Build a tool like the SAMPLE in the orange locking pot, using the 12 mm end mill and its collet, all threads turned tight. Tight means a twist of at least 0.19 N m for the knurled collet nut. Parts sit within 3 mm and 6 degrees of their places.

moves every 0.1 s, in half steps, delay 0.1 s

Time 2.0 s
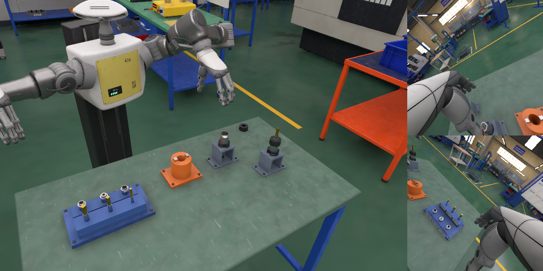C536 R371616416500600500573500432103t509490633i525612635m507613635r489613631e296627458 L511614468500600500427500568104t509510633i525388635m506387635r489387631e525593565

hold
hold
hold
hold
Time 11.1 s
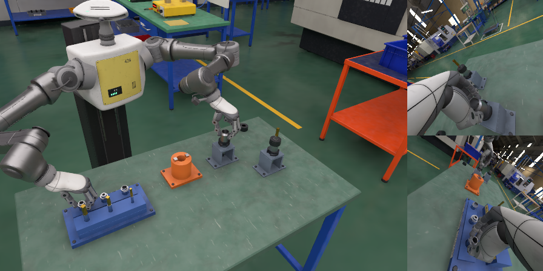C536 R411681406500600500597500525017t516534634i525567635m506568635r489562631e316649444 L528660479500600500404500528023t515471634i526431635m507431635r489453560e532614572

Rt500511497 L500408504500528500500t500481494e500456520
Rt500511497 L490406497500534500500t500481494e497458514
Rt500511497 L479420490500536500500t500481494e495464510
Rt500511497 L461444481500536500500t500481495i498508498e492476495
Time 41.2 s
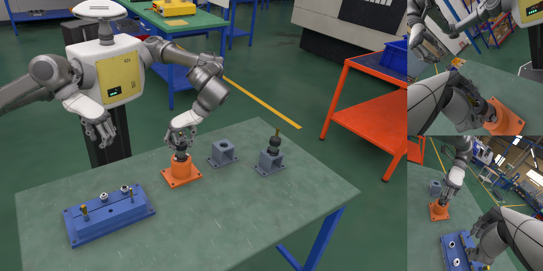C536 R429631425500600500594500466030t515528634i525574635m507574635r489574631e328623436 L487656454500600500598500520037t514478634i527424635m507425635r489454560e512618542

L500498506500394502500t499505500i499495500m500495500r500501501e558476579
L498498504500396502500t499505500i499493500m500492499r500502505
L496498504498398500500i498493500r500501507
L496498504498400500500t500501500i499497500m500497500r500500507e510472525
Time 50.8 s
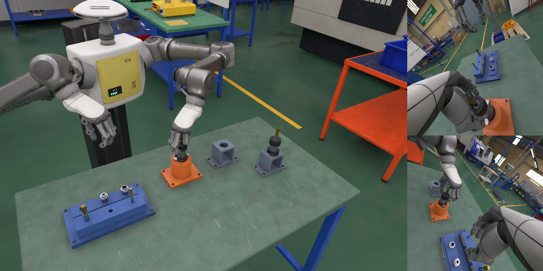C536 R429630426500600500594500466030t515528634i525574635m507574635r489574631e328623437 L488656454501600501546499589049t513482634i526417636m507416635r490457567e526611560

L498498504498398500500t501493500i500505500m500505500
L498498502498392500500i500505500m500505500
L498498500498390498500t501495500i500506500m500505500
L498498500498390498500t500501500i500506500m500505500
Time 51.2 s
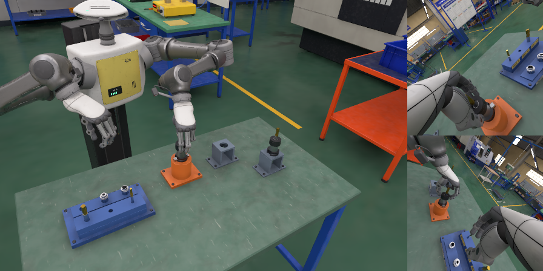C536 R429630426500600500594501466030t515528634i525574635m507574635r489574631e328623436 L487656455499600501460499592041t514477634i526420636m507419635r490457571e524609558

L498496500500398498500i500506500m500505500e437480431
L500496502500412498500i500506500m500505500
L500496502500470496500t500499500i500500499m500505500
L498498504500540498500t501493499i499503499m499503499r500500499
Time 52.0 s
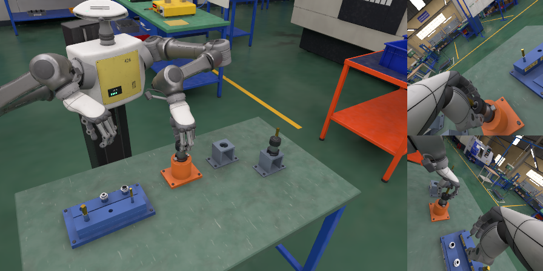C536 R429630426500600500594500466030t515528634i525574635m507574635r489574631e328623436 L487656454500600501458499591034t514476634i526426635m506424635r490456569e521607554

L502498502500606502500t501480495r500500497
L502498502500602502500t501480495r500500497
L502496502498600502500t501479495r500500497
L502496502498600502500t501479495m500509497r500499497
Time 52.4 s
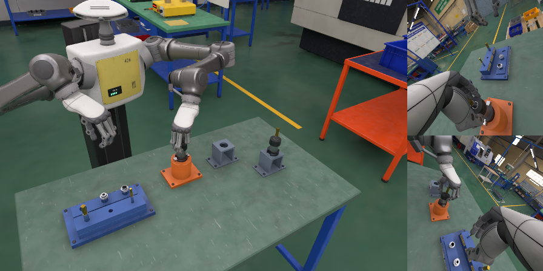C536 R429630426500600500594500466030t515528634i525574635m507574635r489574631e328623437 L487656454501600501527499596034t514476634i527427635m507425635r490456566e526611561

L502496500500602502500t501479495r500499497
L502496500502606502500t501479495
L500498500502606502500t500488498i499506499m500505499
L498498502500596500500t500499500i500501500m500501500r500501501
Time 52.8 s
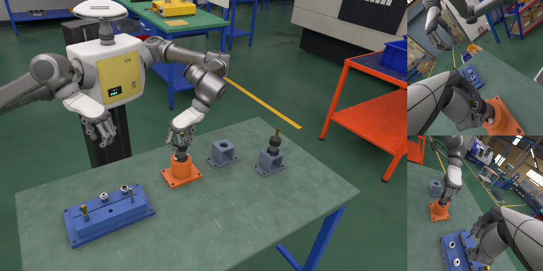C536 R429630426500600500594500466030t515528634i525574635m507574635r489574631e328623436 L487656454501600500586500550034t514476634i527427635m507425635r490455562e520618550

L498498504500572500500t500501500i499500500m499500500
L498498504502536500500t500501500i499500500
Lt500501500i500500499m500499500r500500501
Lt500501500i500500499
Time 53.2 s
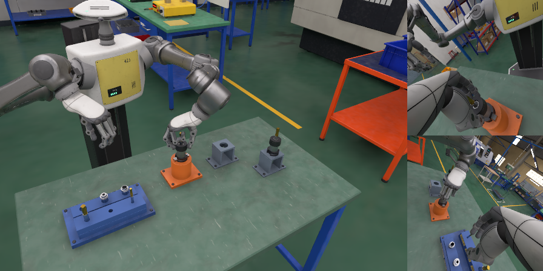C536 R429631426500600500594500466030t515528634i525574635m507574635r489574631e328623436 L487656454500600500600500500038t514478634i527424636m506423636r490456563e506618536

Lt499504499i500497499m500495499
Lt499505499i499491500m500493499r500500504
Lt499504500i499491500m500494500r500500505
L498498504500492500500i499495500m500497500r500500506
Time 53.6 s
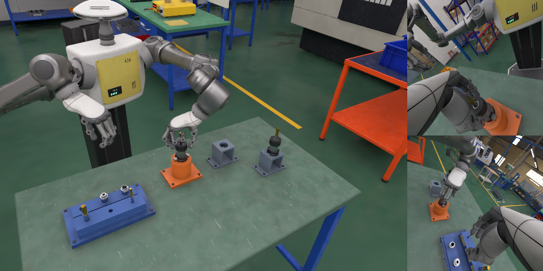C536 R429630426500600500594500466030t515528634i525574635m507574635r489574631e328623436 L487656454500600500600500500047t513482634i526418635m507418635r490456565e506618536

L500498504500462500500r500500504e538502533
L502498504498428500500t500499500i500501500r500500503
L502498506498406500500
L500498506498396502500e568484582
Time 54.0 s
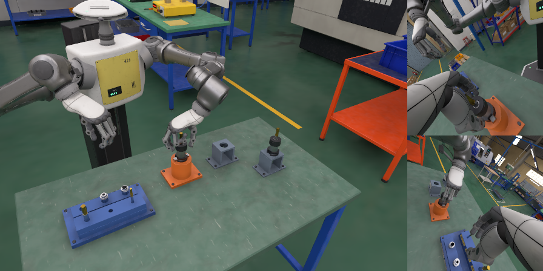C536 R429630426500600500594500466030t515528634i525574635m507574635r489574631e328622436 L488656454501600501593499537050t513482634i526416635m507416635r490456571e514618544

L498496504498396502500
L496496504498398502500
L496498504498400502500
L498498504496400500500
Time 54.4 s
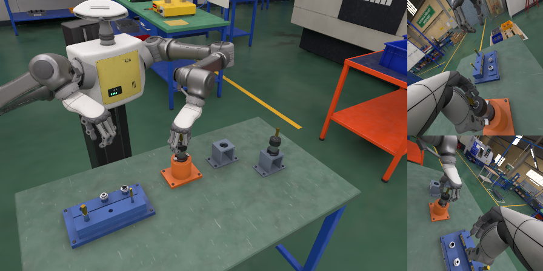C536 R429630426500600500594500466030t515528634i525574635m507574635r489574631e328623437 L487656454501600502540498592050t513482634i526416635m507416635r490456571e525611559

L500498502496396500500t501496500i500504500m500504500
L498498502498392500500t501495500
L498498502498392500500i500504500m500504500
L498498502498392498500t501496500i500504500m500504500
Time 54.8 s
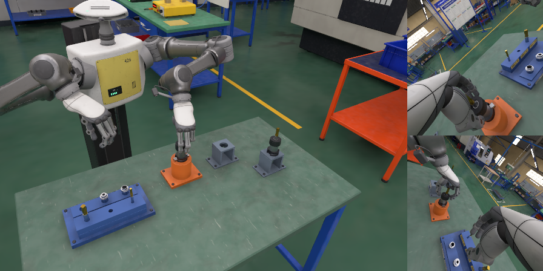C536 R429630426500600500594500466030t515528634i525574635m507574635r489574631e328623436 L487656454499600501462499592043t514478634i526419635m507419635r490456571e523605558

L498496502500398498500t501496500i500504500m500504500e435478429
L500496502500410498500t500501500i500504500m500504500
L500496502500464496500i500504500m500504500
L500498502502534498500i500504500m500499500
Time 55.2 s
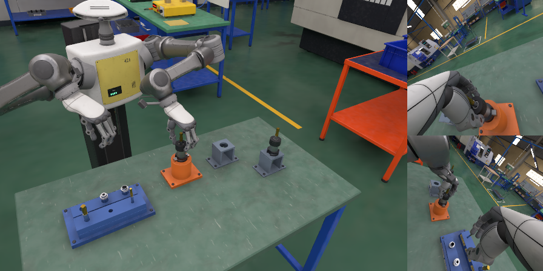C536 R429630426500600500594500466030t515528634i525574635m507574635r489574631e328623436 L487656454499600499413499550038t514477634i526423635m507423635r490456571e512601546

L502498506502580500500i500504500m500499500e548512550
L502498506500602500500t500494499i499501500m500502499
L500498504498610500500t501486498i499505499m500507499r500500497
L498498504498610502500t502479495i498509497m500510497e540524549
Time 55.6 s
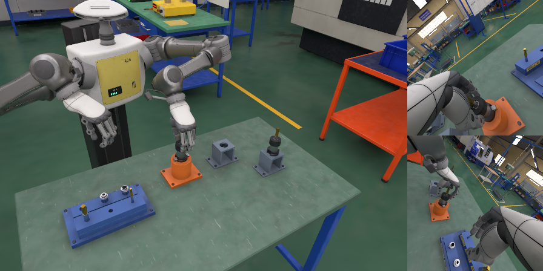C536 R429630426500600500594500466030t515528634i525574635m507574635r489574631e328623436 L487656454501600501456499590037t514477634i526424636m507424635r490456571e520603554

L498498502500608502500t501481495i499510497r500500497
L500498502500604502500t501481495i499512497m500510497r500500497
L500496502498600502500t501481496r500500497
L500496502498600502500t501481496r500500497
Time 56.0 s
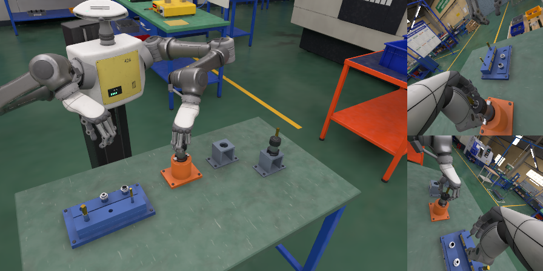C536 R429630426500600500594500466030t515528634i525574635m507574635r489574631e328623437 L487656454501600501534499594034t514475634i526425635m507425635r490456567e526607561

L500496502500602502500t501481496r500500497
L500496502502606502500t501481495r500499497
L500496502502606502500t500488498i499507499m500506499r500500499
L498498504500596502500t500498500i500501500m500501500r500500501
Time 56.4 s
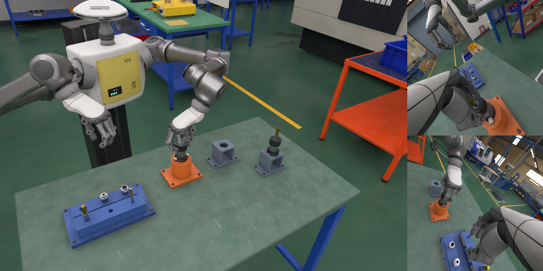C536 R429630426500600500594500466030t515528634i525574635m507574635r489574631e328623437 L488656454501600500585499552034t514475634i526425635m507425635r490456564e520616551

L498498504500562502500t500501500i500499500m500500499r500501502
L500498504502494500500m500500499e496494498
L500496506502434498500t500501500m500499500r500500501e554492552
L501496508500404498500i500499500m500498501
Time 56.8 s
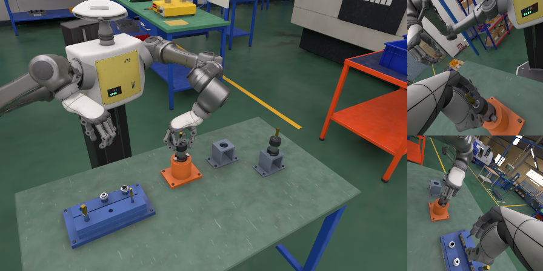C536 R429631426500600500594500466030t515528634i525574635m507574635r489574631e328623436 L487656454500600500597500524037t514477634i526423635m507424635r490457565e511617541

L500498506500394500500t499504500i500496500m500496500
L498498504498396502500t499505500i499493500m500492500r500500503
L498498504498400502500r500500504e526448552
L498498504498402502500i499497500m500496500r500500505
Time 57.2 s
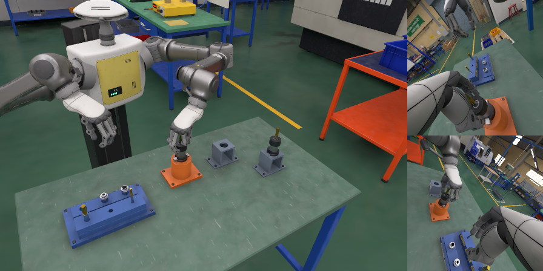C536 R429630426500600500594500466030t515528634i525574635m507574635r489574631e328623436 L488656454501600501553499585047t513481634i526417636m507418635r490456567e524612558

L496498504498402500500t501497500i500502500m500502500r500500504
L496498504498400500500t501493500i500505500m500505500
L498498502498394500500t501494500i500505500m500505500
L500498500498390498500t501495500i500505500m500505500
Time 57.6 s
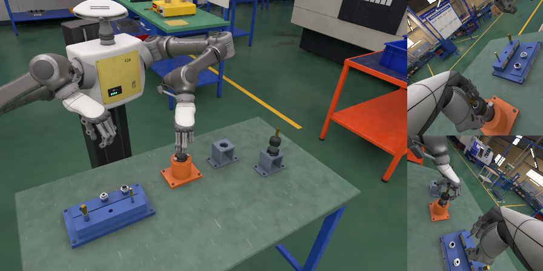C536 R429630426500600500594500466030t515528634i525574635m507574635r489574631e328623436 L487656455499600501481499598042t514477634i526419636m507419635r490457571e524602561

L500496500498390498500t500501500i500505500m500505500e441476433
L498496502498398498500i500505500m500505500
L498496502500412496500i500505500m500505500
L500498502500470496500t500498500i500501500m499501500
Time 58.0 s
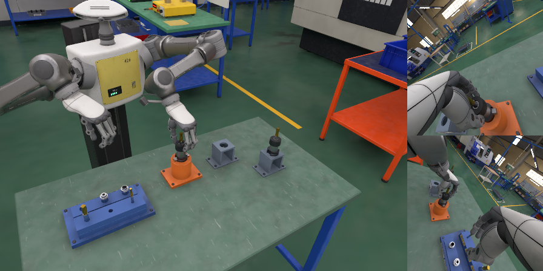C536 R429630426500600500594500466030t515528634i525574635m507574635r489574631e328623436 L487656454499600500417499556038t514478634i526424636m507423636r490456572e514597549

L500498504500540498500t501490498i499504499m499505498r500500498e522504522
L502498506500584500500t501482496i499507498m499507497r500500497
L502498506500602500500t502480495i499509497m500509496r500500497e557522561
L500498504500608500500t501480496m500509497r500500497
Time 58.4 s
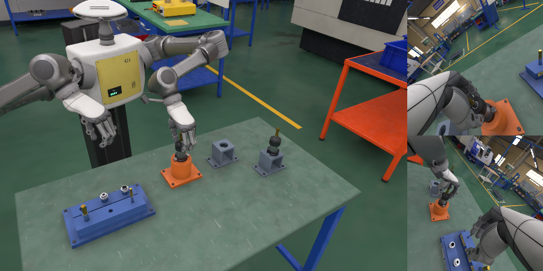C536 R429630426500600500594500466030t515528634i525574635m507574635r489574631e328623436 L487657454500600501440500580034t514476634i526425635m506425635r490456569e516598551

L500496502500610502500t501481496i499510498r500500497
L502496502498606502500t501482496r500500497
L502496502498600502500t501482495r500500497
L502496502500594502500t501481495r500500497
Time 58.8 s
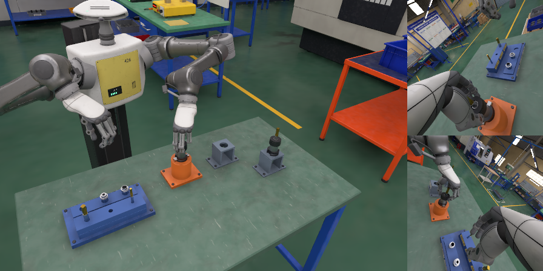C536 R429630426500600500594500466030t515528634i525574635m507574635r489574631e328623437 L487657454501600501517499599034t514475634i526426635m506425635r490456566e525603561

L502496500500594502500t501482495r500499497e491566465
L502496500500598502500t500482495r500499497
L502496502500604502500t500481495
L500496502500604502500t500488497i499506498m500506498
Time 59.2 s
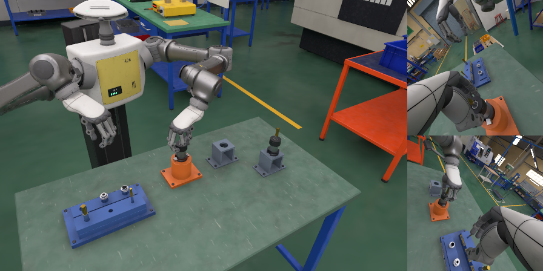C536 R429630426500600500594500466030t515528634i525574635m507574635r489574631e328623436 L488657454501600500579499562034t514475634i526426635m506425635r490455562e523614555

L498496502502596500500t500497500i500502500m500502500r500500501
L498496502502568500500t500501500i500499500m500499500
L498498504502502500500e489496491
L500498504500440498500t500501500e552498552
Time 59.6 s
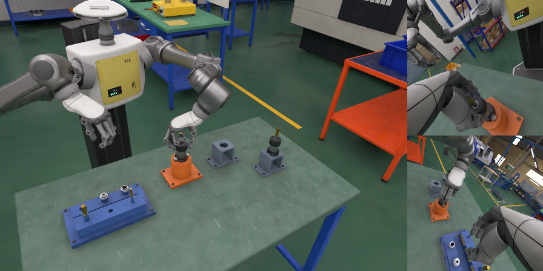C536 R429631426500600500594500466030t515528634i525574635m507574635r489574631e328623436 L487656454499600500599501510037t514477634i527424636m506424636r490455563e509618539

L502496506500406498500i500499500m500498500
L500496506500394500500t499503500i499497500m500496500
L498498504498394502500t499506500i499492500m500493500r500501503e547464570
L498498504498398502500t499504500i499492499r500501506
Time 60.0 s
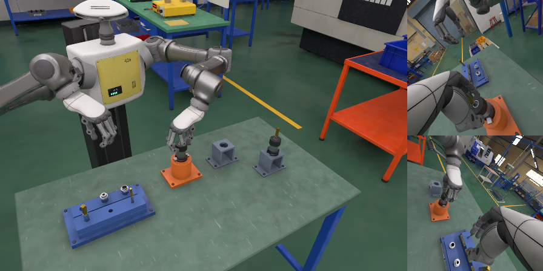C536 R429630426500600500594500466030t515528634i525574635m507574635r489574631e328622437 L488656454501600501569498572041t514478634i526421636m507421635r490455563e522615554

L498498504498402502500i500496500r500501506
L496498504498404500500t500498500i500501500m500501500r500500506e503488510
L496498502498400500500t501494500i500505500m500505500
L498498500498394500500i500505500
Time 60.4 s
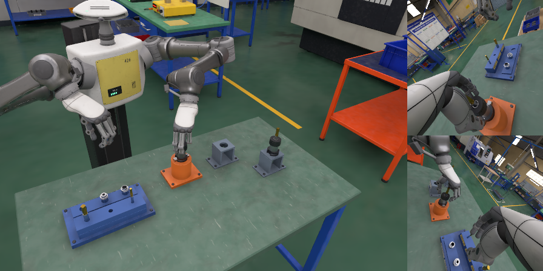C536 R429630426500600500594500466030t515528634i525574635m507574635r489574631e328623436 L487656455500600501512499599050t513482634i526415636m507416635r490457569e526607561

L498498500498390498500i500506500m500505500
L498498502498390498500t501496500i500505500m500505500
L498496502498398498500t500501500i500506500m500505500
L500496502500408498500i500506500m500505500e437490433
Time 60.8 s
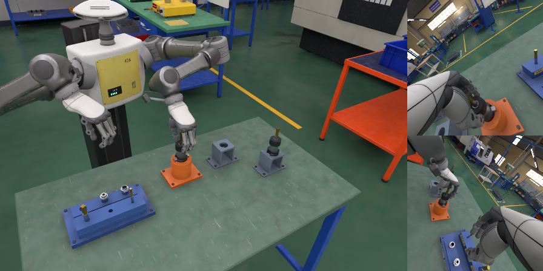C536 R429630426500600500594500466030t515528634i525574635m507574635r489574631e328623436 L487657454499600500429499570037t514476634i526422636m506423636r490456571e518604552

L500496502500438498500t500495499i499503499m500502499
L500498504500474496500t501485497i499504499m500505498r500500497
Lt502478495i499507497m500509496
L500496504t502480495i499508498r500500497
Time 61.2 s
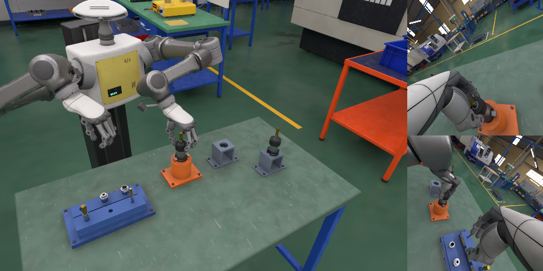C536 R429631426500600500594500466030t515528634i525574635m507574635r489574631e328622436 L487657454500600500408500540035t514476634i526425635m507424635r490456570e510602543

Lt501480496i499510498m500511497r500500497
L500496502500524500500t501481495r500500497
L500496502500560500500t501481496r500500497e537504537
L502498504500588500500t501483496i499508498m499510496r500500497
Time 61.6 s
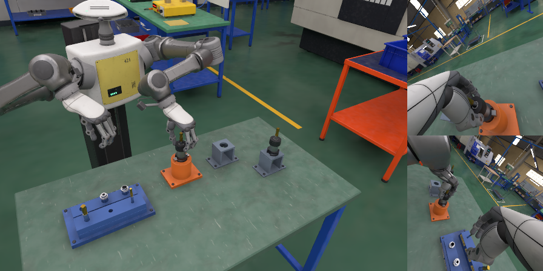C536 R429631426500600500594500466030t515528634i525574635m507574635r489574631e328623436 L487657454500600500415500552034t514475634i526426635m507424636r490456566e511603544

L502498504500602502500t501481495i499509498m499510496r500499497
L502498504500608502500t501480495r500499497e551524560
L502498504500610502500t501480496r500499497
L502498504498608502500t501480495
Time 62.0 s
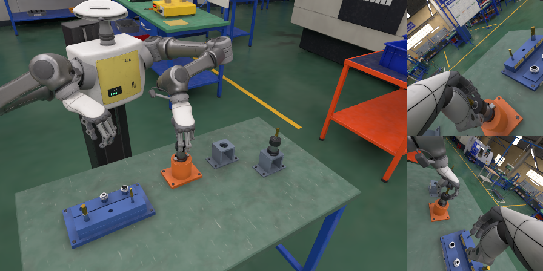C536 R429630426500600500594500466030t515528634i525574635m507574635r489574631e328623436 L487657454501600501476499597034t514475634i526426635m506424635r490455562e522606557

L502498502498602502500t501480495r499499498
L502498502498600502500t501480495r499498499
L502496500500600502500t501480495
L502498500500602502500t501480495
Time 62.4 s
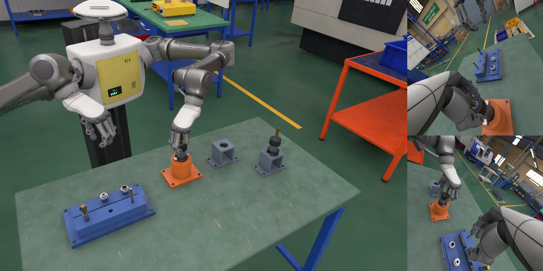C536 R429630426500600500594500466030t515528634i525574635m507574635r489574631e328623436 L487657455501600500551499586034t514475634i526426635m506424635r489454560e526611560

L500498500500606502500t501480495
L500498500500604502500t500488498i499505499m500506499
L500498502502596500500t500498500i500501500m500501500
L498498502502562500500t500501500i500499500m500499500
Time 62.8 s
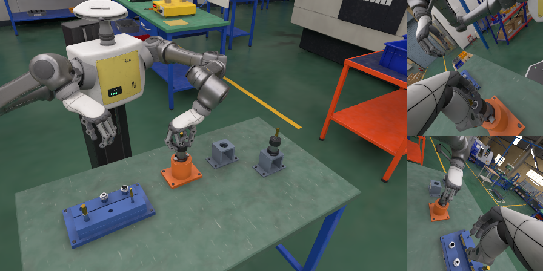C536 R429630426500600500594500466030t515528634i525574635m507574635r489574631e328623436 L488657454500600499594500534034t514475634i526426635m506424635r489453560e516618546

L498498502502494500500e496494498
L500498504500434498500t500501500e558496559
L501498508500404500500i499500500m500498500
L499498508500396502500t499504500i499497500m500496500
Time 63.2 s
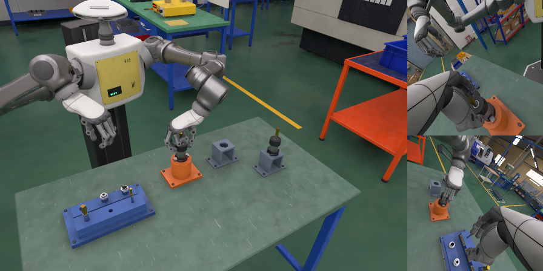C536 R429631426500600500594500466030t515528634i525574635m507574635r489574631e328622436 L488657454501600500591499541038t514477634i527423636m506423635r489453560e515617545

L498498504498396502500t499505500i499492500m500493500r500502504e545458570
L498498502498398500500i499492500r500501505
L498498504498402500500i499495500m500497500r500501506e510458529
L496498504498404502500t501497500i500502500m500502500r501502508e502496504
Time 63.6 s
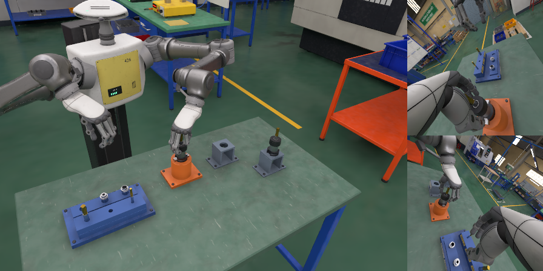C536 R429630426500600500594500466030t515528634i525574635m507574635r489574631e328622437 L488657454501600501537498593050t513482634i526415636m506416636r489455564e525608560

L498498504498398502500t501493500i500505500m500505500
L498498502498392500500t501494500i500506500m500505500
L496498500498390498500t501495500i500506500m500505500
L496498500498390498500t501496500i500506500m500505500
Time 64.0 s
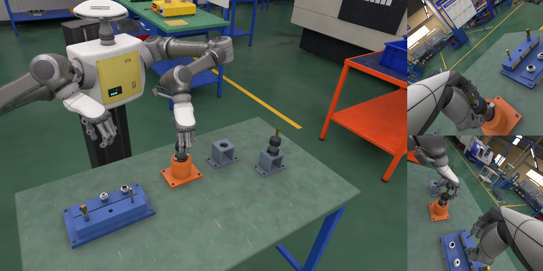C536 R429630426500600500594501466030t515528634i525574635m507574635r489574631e328623436 L488657455499600501460499592040t514477634i525420636m506421636r490457571e523606558

L498496502500398498500t500501500i500506500m500505500
L500496502500414498500t500501500i500507500m500501500
L500498502500472496500t501493499i499504499m500503499e476494476
L500498504500540498500t502483496i499505498m500506497r500500497
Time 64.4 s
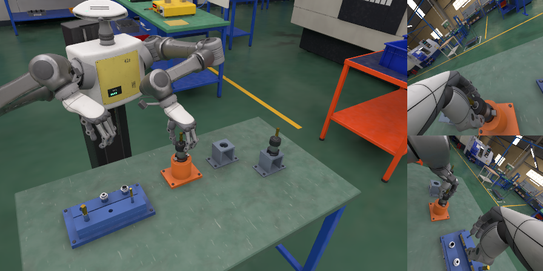C536 R429631426500600500594500466030t515528634i525574635m507574635r489574631e328623436 L487657454499600500412499548037t514478635i526426636m506424636r490457571e512603545

L502498506500582500500t502480495i499508497m500508497
L502498506500602500500t502479495i499510497m500509497r500500497e555518562
L502496504500610500500t501480495r500500497
L502498502500610502500t501480495r500500497
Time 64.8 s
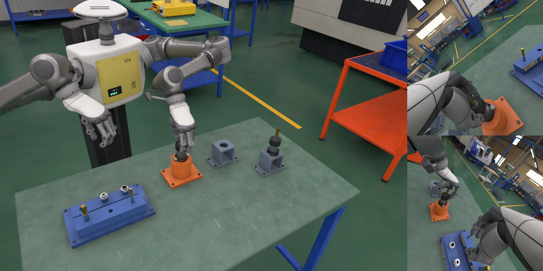C536 R429630426500600500594500466030t515528634i525574635m507574635r489574631e328623436 L487657454500600501458499591034t514475634i526425635m507424635r490457568e520605554

L502496502498606502500t501480495r500500497
L502496502498602502500t501480495m500509497r500500497
L502496500498600502500t501480495r500499497
L502496500500600502500t501480495r500499497
